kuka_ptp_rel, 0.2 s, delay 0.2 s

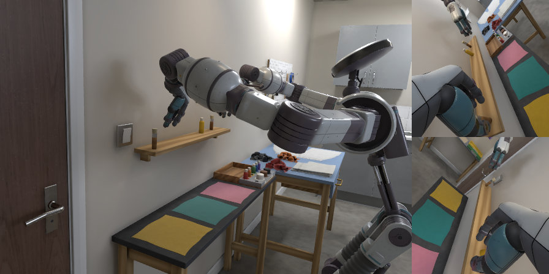R joints 122 40 -80 108 91 -64 -12, 696 -1 1248, 30 -8 -95, 23 97 -1, 36, tips 22 30 153, 30 86 155, 6 87 155. L joints 117 75 -74 86 118 -79 -74, 706 518 1256, 36 6 -93, -17 99 0, 38, tips 21 -28 154, 30 -87 155, 6 -87 155. Torso joints 487. Base. Camera 51 1520 1437, 44 -88 -19, -89 -46 6

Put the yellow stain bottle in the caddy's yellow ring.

R: PTP_REL {A1 -0.73, A2 -2.51, A3 0.34, A4 -5.13, A5 1.94, A6 -0.17, A7 -5.65}
R: GRIP(36.2)
L: PTP_REL {A1 0.08, A2 -0.01, A3 0.05, A4 -0.09, A5 0.02, A6 -0.08, A7 -0.03}
L: GRIP(38.3)
